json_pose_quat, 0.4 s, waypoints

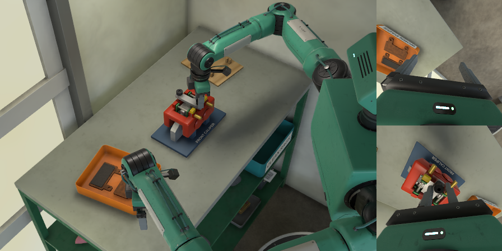R 472 -422 171, 1 0 -100, -18 98 -1, 33. L 653 45 202, 0 0 -100, 0 100 0, 110. Base. Camera 545 810 1415, -2 -67 -74, -100 3 0
{"right": {"position": [0.472, -0.422, 0.171], "rotation": [0.003, -0.089, 0.996, -0.002], "gripper": 0.033}, "left": {"position": [0.653, 0.045, 0.202], "rotation": [0.001, 0.001, -1.000, -0.001], "gripper": 0.110}, "base": [0.000, 0.000, 0.000]}

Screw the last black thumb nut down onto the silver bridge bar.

{"right": {"position": [0.472, -0.422, 0.170], "rotation": [0.002, -0.515, 0.857, -0.003]}, "left": {"position": [0.653, 0.046, 0.202], "rotation": [0.000, 0.000, -1.000, 0.000]}}
